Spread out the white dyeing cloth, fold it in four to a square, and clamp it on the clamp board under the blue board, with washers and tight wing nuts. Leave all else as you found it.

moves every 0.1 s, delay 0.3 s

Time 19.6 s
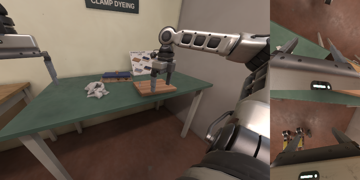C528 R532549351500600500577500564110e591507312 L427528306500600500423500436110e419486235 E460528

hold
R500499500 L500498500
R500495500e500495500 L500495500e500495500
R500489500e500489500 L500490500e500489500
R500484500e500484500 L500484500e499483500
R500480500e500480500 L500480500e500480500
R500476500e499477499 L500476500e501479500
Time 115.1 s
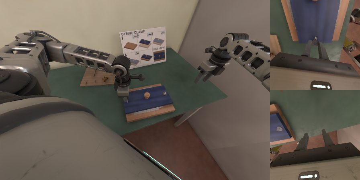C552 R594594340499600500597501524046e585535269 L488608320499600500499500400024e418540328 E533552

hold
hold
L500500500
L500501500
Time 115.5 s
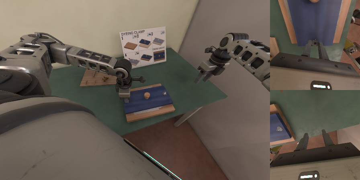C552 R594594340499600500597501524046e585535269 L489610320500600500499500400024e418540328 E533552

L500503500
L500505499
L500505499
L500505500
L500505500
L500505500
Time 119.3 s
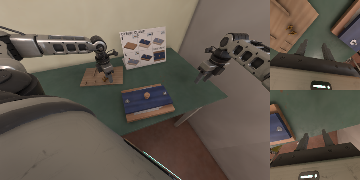C552 R594594340499600500597501524046e585535269 L455603358500600500566499425050e399531315 E533552

L486523516501492500500
L496531505500498501503
L500534500e507506506
L501531500501500500500e507505506
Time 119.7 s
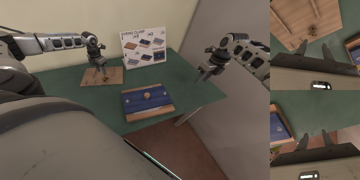C552 R594594340499600500597501524046e585535269 L441607373501600500584499446050e401533316 E533552

L501518500
hold
hold
hold
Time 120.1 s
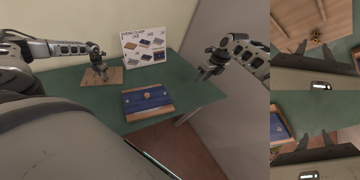C552 R594594340499600500597501524046e585535268 L441620373500600500585500447053e404536319 E533552

L500500500
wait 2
L500506499500501500500
L500511499500503500500
L500514499
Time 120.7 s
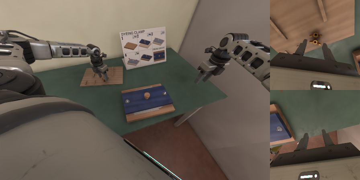C552 R594594340499600500597501524046e585536269 L441621373500600500584500446053e404536319 E533552

L500513499500502500500
L500508499
L500502500500501500500
hold
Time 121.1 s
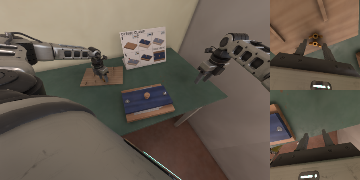C552 R594594340499600500597501524046e585535269 L441626373500600500582500443053e406537320 E533552

L500500500500500500491
L500500500
hold
L500500500500500500491
hold
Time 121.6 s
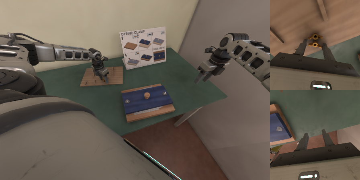C552 R594594340499600500597501524046e585535269 L441627373500600500582500443043e406538320 E533552

hold
hold
L500500500500500500491
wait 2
L500481500
L500462500
L500453500
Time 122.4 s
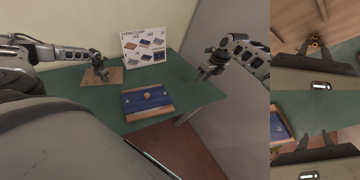C552 R594594340499600500597501524046e585535269 L441627373500600500582500443041e406538320 E533552

L501455500
L505460499
L512466495500501500500
L529478489500503500500
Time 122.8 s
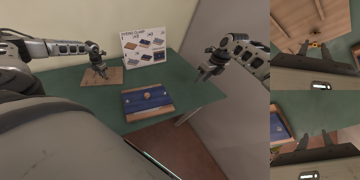C552 R594594340499600500597501524046e585536269 L441611373500600500582500443041e401533316 E533552

L546491483500505500500
L555499479499507501500
L557500478499507500500e521504519
L557500478500506500500
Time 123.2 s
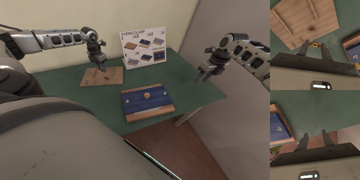C552 R594594340499600500597501524046e585536269 L450599370500600501580500441041e403532318 E533552

L557500478500506500500
L557501478500506500500
L557500478500506499500
L556500478500506499500
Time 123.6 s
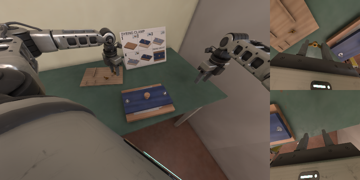C552 R594594340499600500597501524046e585535269 L474598360499600500574501433041e414534327 E533552

L556500478500507500500
L557500478500507500500e550504515
L557500478500506500500e550503511
L556499478500506499500e552504507
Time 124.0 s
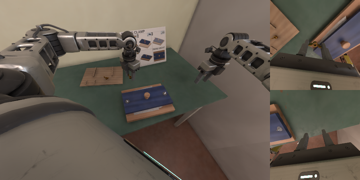C552 R594594340500600500597501524046e585535269 L499599350500600500568500426041e432538335 E533552

L556500478500506499500e553504503
L556500479500506500500
L553501480500506500500
L539504485500504499500
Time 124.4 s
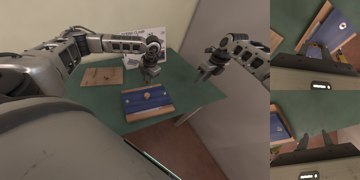C552 R594594340500600500597501524046e585536269 L524599341500600500560500420041e455540338 E533552

L523508491500503499500
L509512497
L503513499
L500509500
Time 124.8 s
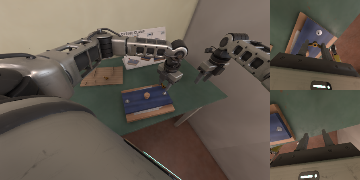C552 R594594340499600500597501524046e584536269 L543600333500600500554500416041e472541336 E533552

hold
hold
hold
hold
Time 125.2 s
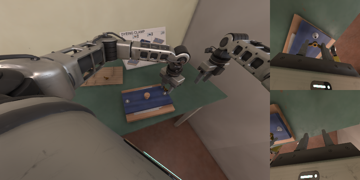C552 R594594340499600500597501524046e585536269 L545604333500600500553500415041e473543335 E533552

L504506503
L507512506
L506513504
L503509502
L501505501
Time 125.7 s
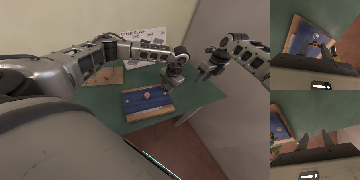C552 R594594340499600500597501524046e585536269 L546606334500600500553500415041e475544335 E533552

hold
hold
hold
hold
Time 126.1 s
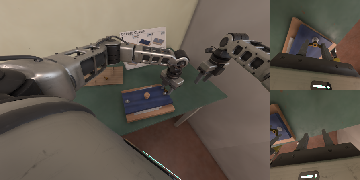C552 R594594340499600500597501524046e585536269 L547609335500600500553500415041e476545334 E533552

L501500499
L501502499
L501503500
L500504500
L500505500
L500505500
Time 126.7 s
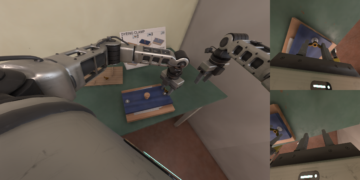C552 R594594340499600500597501524046e585536269 L547610334500600500553500415041e476546334 E533552

L500505500
L500505500
L500505500
L500503500
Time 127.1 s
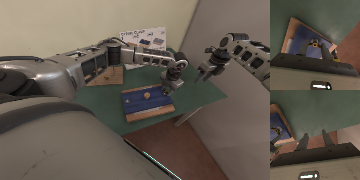C552 R594594340499600500597501524046e585536269 L547612334500600500553500415041e476547334 E533552

L500502500
hold
hold
L500502500500519500500
L500502500500538500500
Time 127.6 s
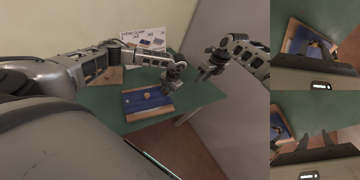C552 R594594340499600500597501524046e585536269 L547613334500600500553500415041e476547333 E533552

L500502500500546500500
L500502500500544500500
L500502500500529500500
hold
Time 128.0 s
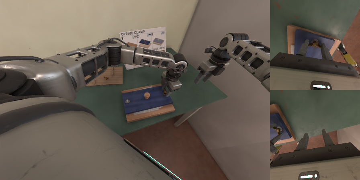C552 R594594340499600500597501524046e585536269 L547613334500600500512500401041e476546334 E533552

hold
hold
L500500500
hold
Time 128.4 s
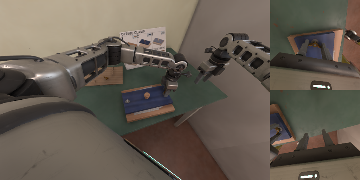C552 R594594340499600500597501524046e585536269 L547613334500600500487500401041e476546334 E533552

hold
hold
L500500500500500500510
L500500500500500500506
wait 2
L499494501
L497479501
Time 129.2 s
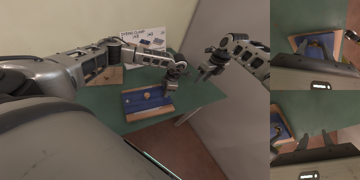C552 R594594340499600500597501524046e585536269 L547613334500600500487500401047e476546334 E533552

L489471505500494500500
L472479512500480500497
L456491519500467500500
L447497523500461500500
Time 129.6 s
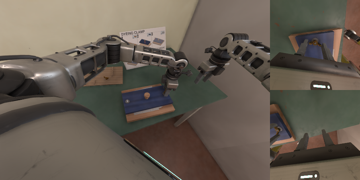C552 R594594340499600500597501524046e585535269 L546607335500600500488500401047e474542335 E533552

L445499524500459500497
L445500524500459500500
L444501524499459500500
L444501524499459500500
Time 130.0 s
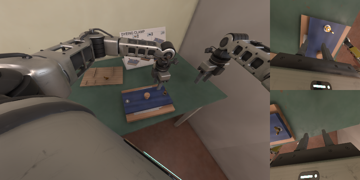C552 R594594340499600500597501524046e585536269 L527603343500600501536500407041e452541338 E533552

L444500524500460501496
L445500524500460501500
L445500524500459500500
L444501524500459500500
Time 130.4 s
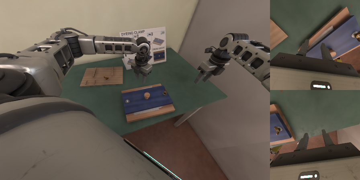C552 R594594340499600500597501524046e585536269 L500603355500600500587500451037e431540334 E533552

L444500525500460501496
L445500524500460501500
L445500524500460500500
L444500524500460500500
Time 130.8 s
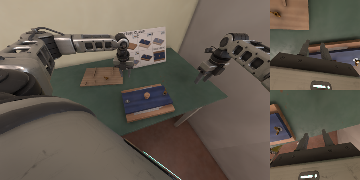C552 R594594340499600500597501524046e585536269 L478603364500600500600500503033e415537327 E533552

L448502523500462500496
L457507519500469500500
L470516513500478501500
L485525506500489501500e502502501
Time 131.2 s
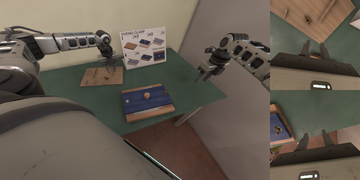C552 R594594340499600500597501524046e585536269 L452604376500600500576500565029e407535321 E533552

L497531502
L500533501
L500530499
L500516499
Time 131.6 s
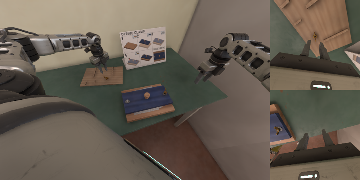C552 R594595340499600500597501524046e585536269 L444612379500600500561500579029e407536321 E533552

hold
hold
hold
hold
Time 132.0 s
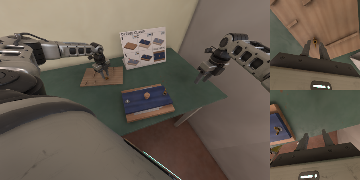C552 R594595340499600500597501524046e585536268 L444622379500600500561501579029e409539322 E533552

L500505501
L500510500
L500512500
L500511500
L500507499
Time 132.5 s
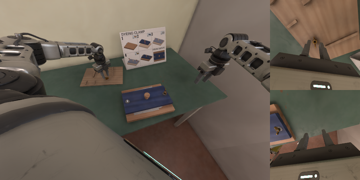C552 R594595340499600500597501524046e585536269 L444624379500600500562500579029e410540323 E533552

L500503500
hold
L500500500500500500491
hold
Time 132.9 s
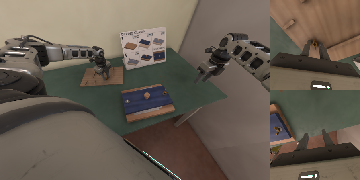C552 R594595340499600500597501524046e585536269 L444627379500600500562500579029e411541323 E533552

L500500500500500500491
hold
L500500500500500500493
hold
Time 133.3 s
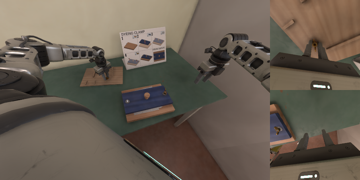C552 R594595340499600500597501524046e585536269 L444627379500600500562500579015e411541323 E533552

hold
hold
R489499499500486500500 L500482500
R478498497500471499500 L500464500
R471500496501462499500 L500456500
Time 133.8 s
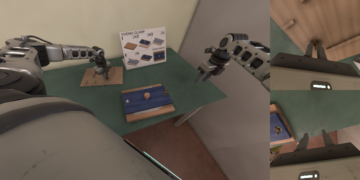C552 R594595340499600500597501524046e585536269 L444627379500600500562500579015e411541323 E533552

R468504496500457500500 L500457499
R467506496500455500500 L502459498500500499500
R466505496500455500500e500502499 L506464493
R466505496500455501500e497500502 L517477480
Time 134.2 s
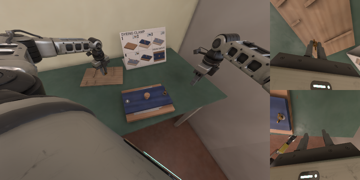C552 R580595338500600500565500576046e587537267 L444607379500600500562500579015e406535321 E533552

R466504496500454501500 L527490466
R466505496500454500500 L533497458
R466505496500455500500 L534499455
R466505496500455500500 L535500455
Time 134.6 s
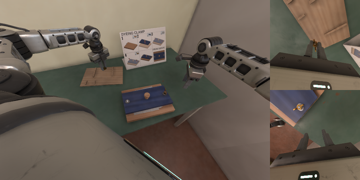C552 R566597336500600500503500600046e587538267 L452599368500600501561499579015e403532318 E533552

R468505496500456500500 L536501455
R473508497500463500500e489500507 L536501454
R479510498500472500500 L536500454e513503512
R489513499500485500500 L536500455
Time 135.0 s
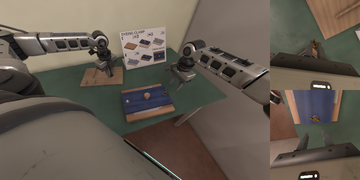C552 R553599335500600500447500585046e582540269 L466599351500600501561499579015e403533318 E533552

R497516499 L536500455
R500511500 L534501455
L532501459
R500500500500500500500 L523505471
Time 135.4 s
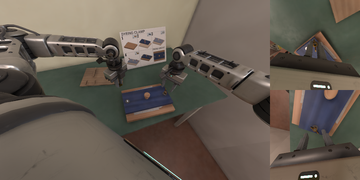C552 R547604334500600500427500568046e580541270 L481598332500600501562499579015e410535324 E533552

L513509484
L504512493
L501512498
L500508500
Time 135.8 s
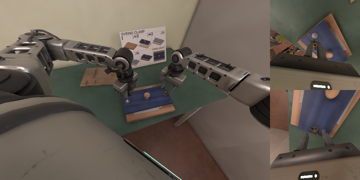C552 R547606334500600500427500568046e579542270 L491601319500600500562499579015e420540329 E533552

hold
hold
hold
hold
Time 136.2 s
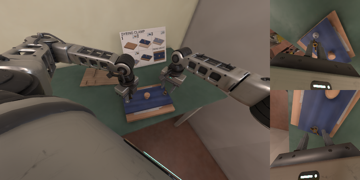C552 R547605334500600500427500568046e579542270 L491604318501600500561499579015e420541329 E533552

hold
hold
R501500501
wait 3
L496507504
L492513507
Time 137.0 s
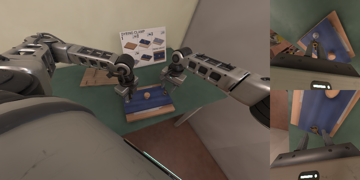C552 R548605335500600500427500568046e579542270 L491604318501600500561499579015e420541329 E533552

L493512506
L497508503
L500504501
L500502501
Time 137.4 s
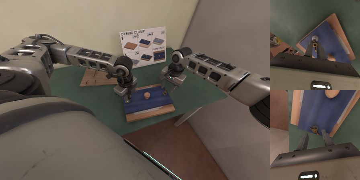C552 R548605334500600500427500568046e579542270 L489608320501600500561500579015e418542328 E533552

hold
hold
hold
L500500499
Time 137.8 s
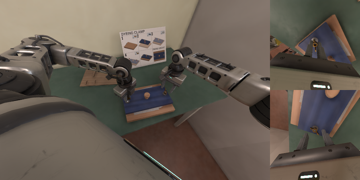C552 R548605335500600500427500568046e579542270 L489609320501600500561499579015e418542328 E533552

hold
L500502499
L500504499
L500505500
L500505500
L500504500
L500504500
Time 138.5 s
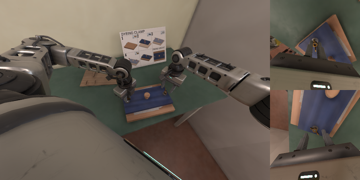C552 R548605335500600500427500568046e579542270 L489610320501600500561499579015e418543328 E533552

L500505500
L500504500
L500502500
hold
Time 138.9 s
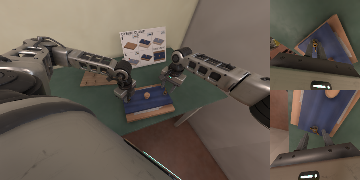C552 R548605335500600500427500568046e579542270 L489613320500600500562500579015e418543328 E533552

hold
R500506500 L500502500500514500500
R499512500 L500502500500529501500e503495503
R499515500 L500502500500535501500
R500515500 L500502500500533500531
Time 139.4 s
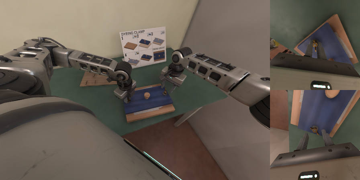C552 R548607334500600500427500568046e579542270 L489613320500600500572500570015e418544328 E533552

R500510499 L500502500500521500500
hold
hold
hold
